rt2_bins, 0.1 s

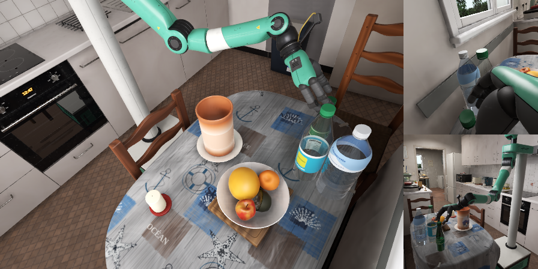R 892 148 237, 66 22 -72, 31 -95 0, 56, tips 21 20 153, 30 96 154, 6 96 154. Camera 993 -478 748, -50 43 -75, 76 63 -15

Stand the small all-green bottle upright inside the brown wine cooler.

0 131 129 124 128 128 128 136 128 128 128 128 128 128 128 128 128
